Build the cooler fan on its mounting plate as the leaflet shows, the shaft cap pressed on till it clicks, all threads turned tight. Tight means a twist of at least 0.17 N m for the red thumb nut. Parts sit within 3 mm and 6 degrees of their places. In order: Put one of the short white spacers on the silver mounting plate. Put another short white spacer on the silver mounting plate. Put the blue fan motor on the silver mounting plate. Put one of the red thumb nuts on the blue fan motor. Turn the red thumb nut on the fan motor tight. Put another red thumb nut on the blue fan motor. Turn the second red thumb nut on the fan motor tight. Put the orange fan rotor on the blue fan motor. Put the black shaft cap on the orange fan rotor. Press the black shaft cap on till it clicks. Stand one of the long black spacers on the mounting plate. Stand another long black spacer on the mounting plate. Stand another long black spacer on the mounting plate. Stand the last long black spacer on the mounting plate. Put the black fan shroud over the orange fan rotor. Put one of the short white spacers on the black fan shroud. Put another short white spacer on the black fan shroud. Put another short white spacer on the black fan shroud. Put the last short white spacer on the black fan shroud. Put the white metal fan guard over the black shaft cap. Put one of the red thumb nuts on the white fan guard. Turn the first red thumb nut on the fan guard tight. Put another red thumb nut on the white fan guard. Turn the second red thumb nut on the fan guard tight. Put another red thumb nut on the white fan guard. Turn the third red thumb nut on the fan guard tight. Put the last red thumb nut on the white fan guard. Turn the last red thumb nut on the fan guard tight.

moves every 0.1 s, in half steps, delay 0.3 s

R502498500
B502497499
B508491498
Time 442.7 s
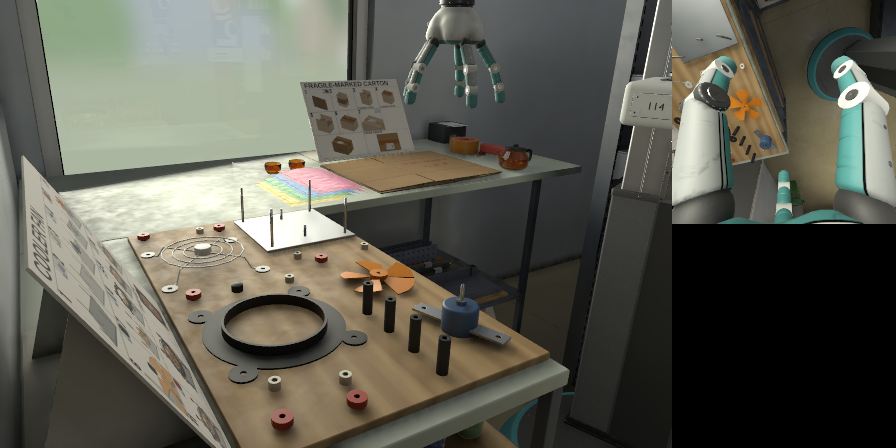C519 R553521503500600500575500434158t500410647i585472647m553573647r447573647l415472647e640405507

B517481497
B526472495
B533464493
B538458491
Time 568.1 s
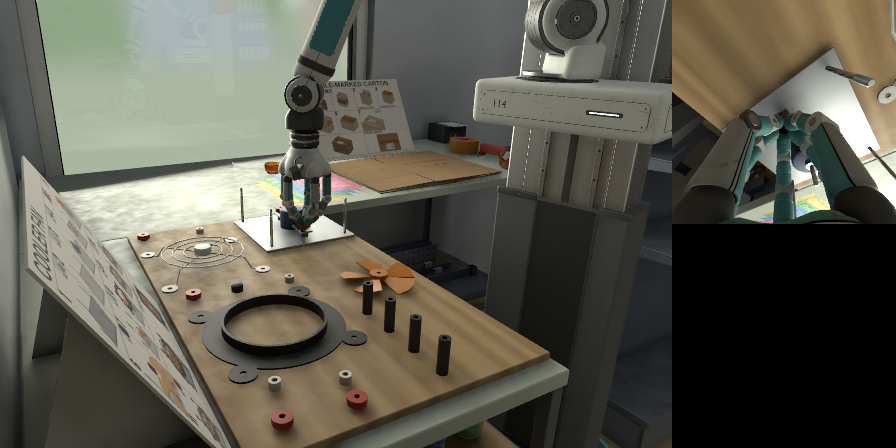C519 R485586518499600500470500595012t500486647i512496646m508511646r491511647l486496647e533434515

R502512500498610500500
R504512501498610500500m506508504r501500500
R504512503500612498500
R504512503500612498500
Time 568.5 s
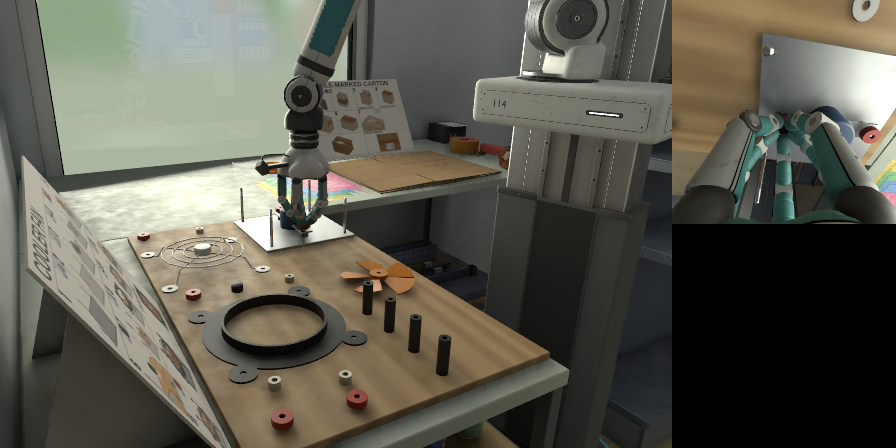C519 R485586518500600500537500593012t500486647i513497646m508511646r491511647l486496647e533434515

R504512501498594500500i510499505m505508505
R504510501498552500500
Ri510498505
R504512501500504498500
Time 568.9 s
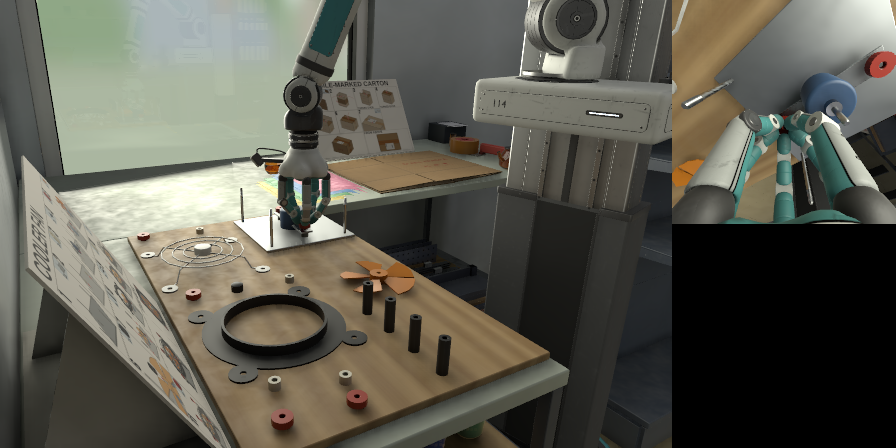C519 R484586518499600500595500530013t500486647i513497646m508511646r492512647l486496647e533434515

hold
Ri510497504
R506508501498502500500
R506500501
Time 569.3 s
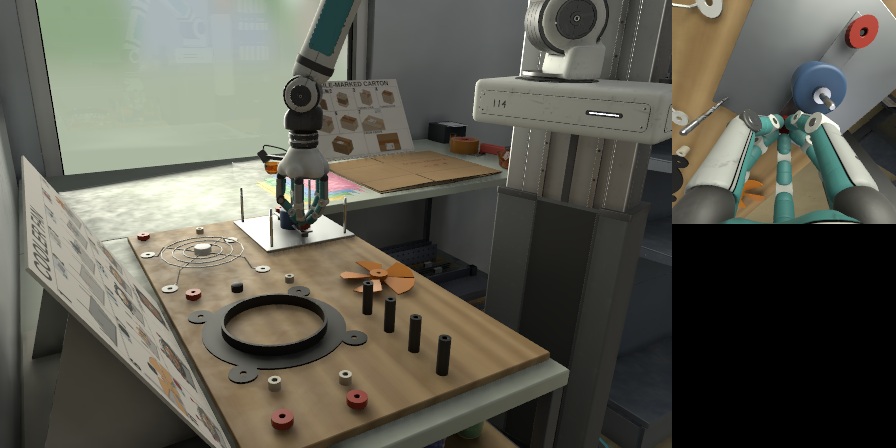C519 R484586518500600500599500517013t500486647i513497647m509511647r492512647l486496647e533434515

R504494503500486500500i510497504
R504494503500446500500i498500499m503505503
R502496500500410500500i496500499m497496498
R502498500500394500500i494500498m496494496
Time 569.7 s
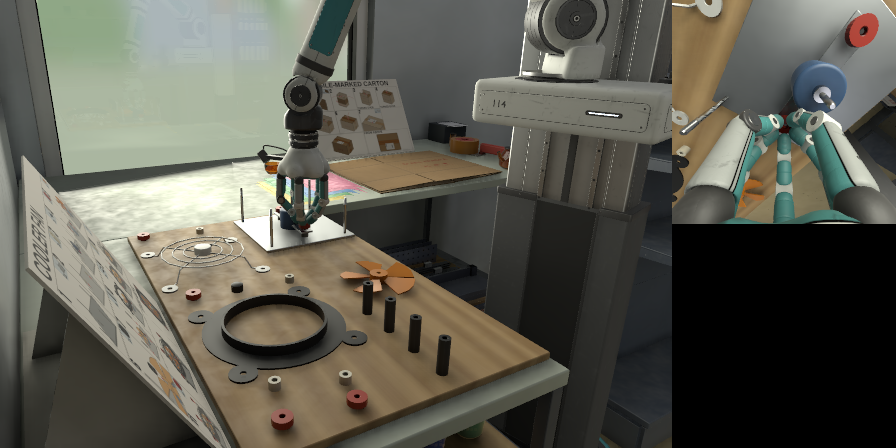C519 R485586518500600500598500517016t500486647i520495649m511515649r492512647l486496647e534433515

R502498500500392500500i495501498
R502498500498394500500m498497498
R502498500498394500500
R502498500500392502500i499500499
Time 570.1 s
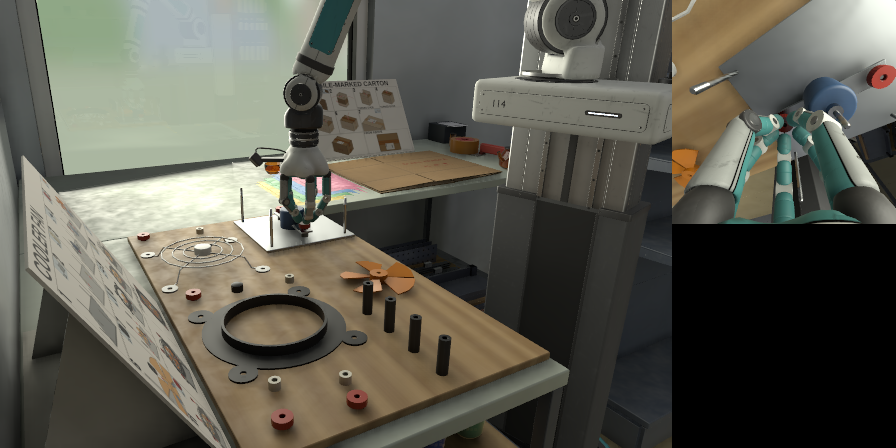C519 R485585518500600500568500573014t500486647i516495648m509513648r492512647l486496647e534433515

R502498500500392502500
R504498501500392500500
R502500500500392500500
R502500500500392500500
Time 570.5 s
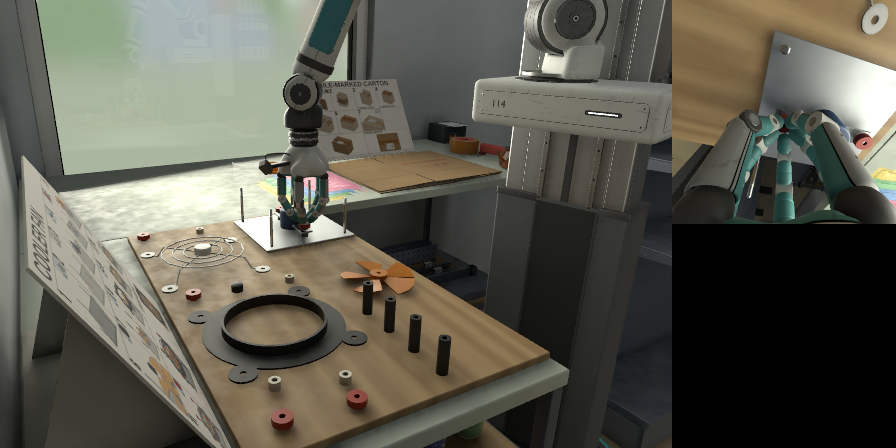C519 R485585518500600500506500600013t500486647i514496647m508512647r492512647l486496647e534433515

R502498500500392500500
R502498500500392500500
R502498500500394500500
R502498500500394500500
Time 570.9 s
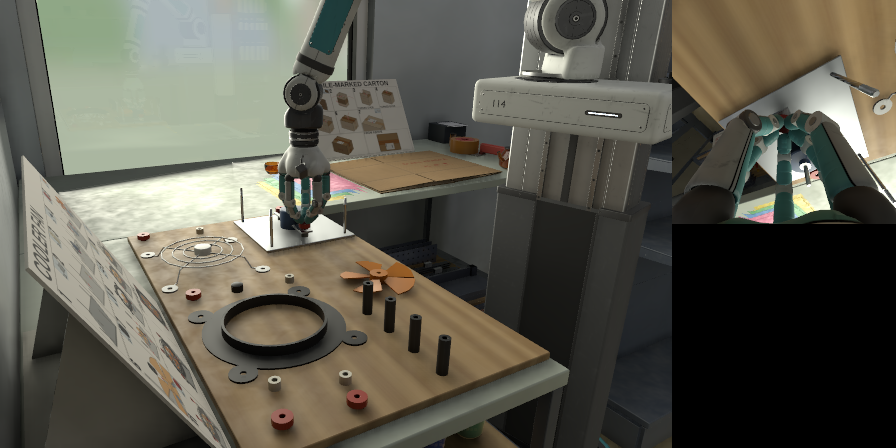C519 R485585518500600500426500567012t500486646i513496646m508512647r492512647l486496647e534433515

R502498500500392502500
R502498500500392502500
R504498501500392500500
R502498500500392500500
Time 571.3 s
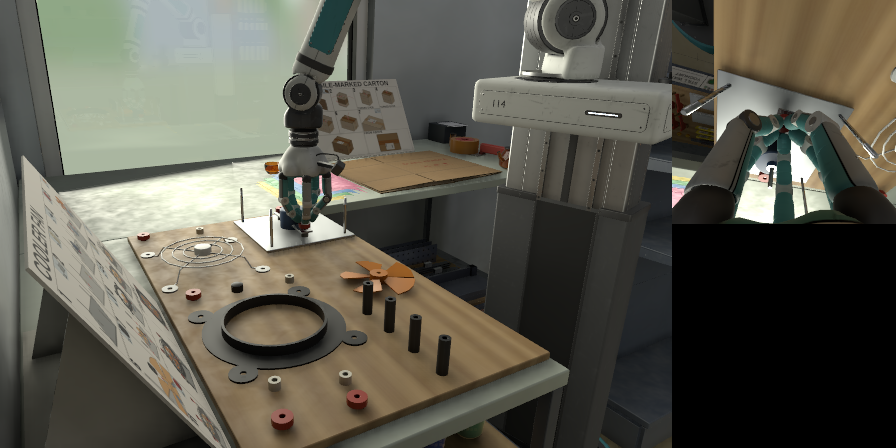C519 R485585518500600500400500494012t500486646i513496646m508512647r492512647l486496647e534433515

R502500500500392500500
R502500500500392500500
R502498500500392500500
R502498500500394502500
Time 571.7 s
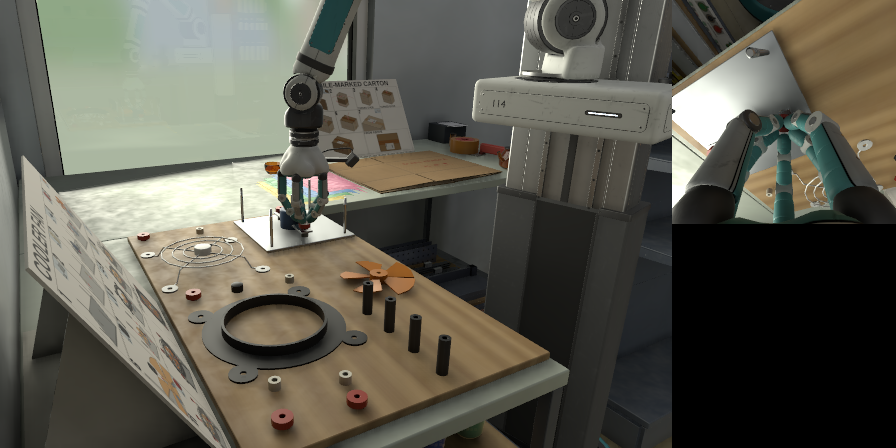C519 R485585518500600500427500432012t500486646i513496646m508512647r492512647l486496647e534433515

R502498500500394502500
R504498501500392500500
R502498500500392500500
R502498500500392502500
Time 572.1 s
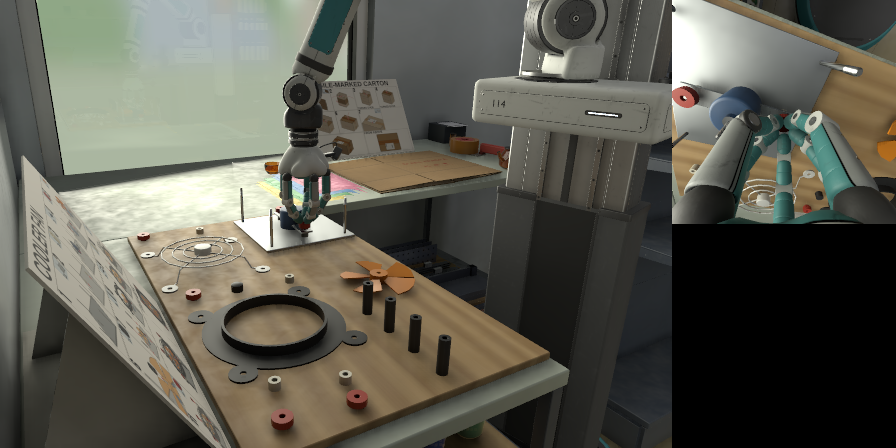C519 R485585518500600499507499400012t500486646i513496646m508512647r492512647l486496647e534433515

R502498500500392502500
R502500500500398500500
R502508500500432500500
R502516500500478500500
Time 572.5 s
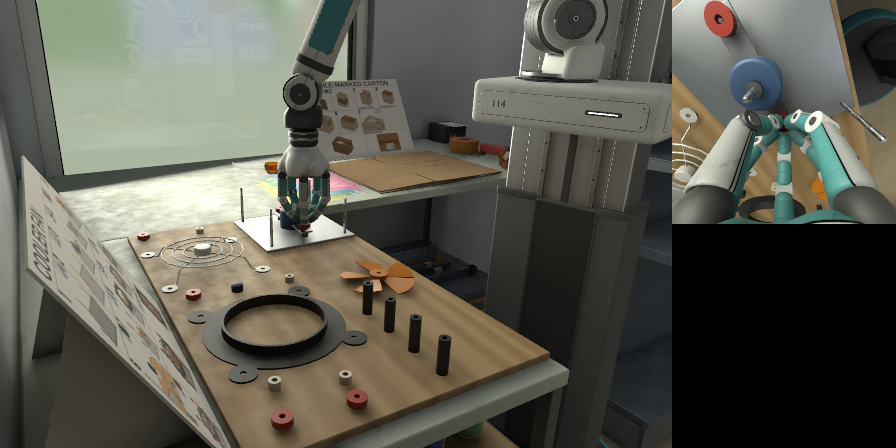C519 R485585518500600499576500435012t500486646i513496646m508512647r492512647l486496647e534433515

R502514500500536500500
R504510499500582500500
R502510498500604500500i502500502
R502510498500610500500i502500502
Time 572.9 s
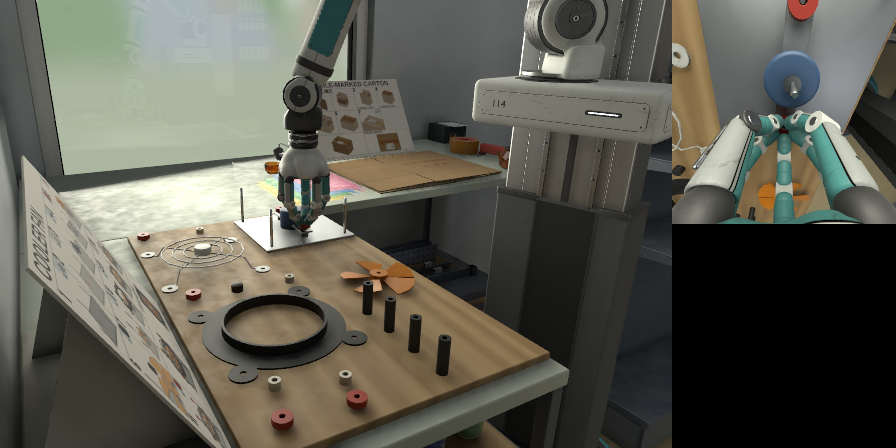C519 R485586519500600500595500469013t500486646i513496645m508512647r492512647l486496647e533434515

R502510498500610500500r499499500
R502510498500610500500i503500503
R502510498500610500500
R502510498500610500500
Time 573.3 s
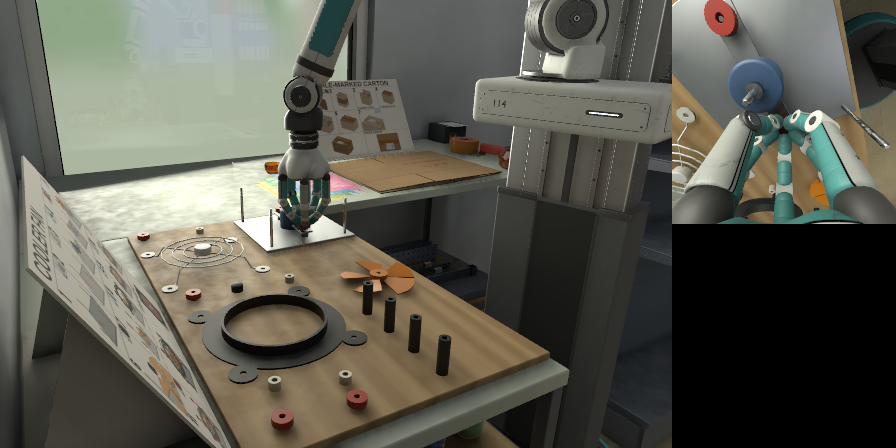C519 R485586519500600500547500412013t500486646i512495645m508511647r492512647l486496647e533434515

R500510500500610500500i504500503
R500510500500612500500i505500503
R500510500500612502500
R500510500500610502500i506500503r500498499l501500499
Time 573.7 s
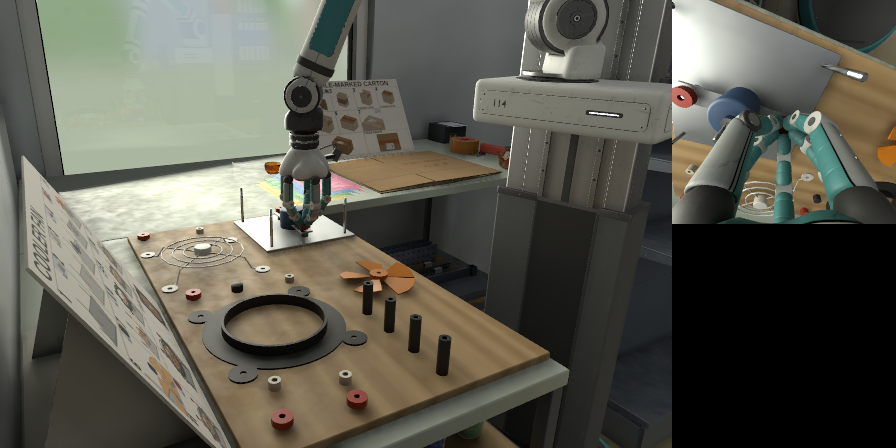C519 R485586519500600500471500404013t500486647i511495645m508511647r491512647l486496647e533434515

R500510500500610500500i506500504
R502510500500610500500i507500504
R502510500500610500500
R502510502500610500500i508500504
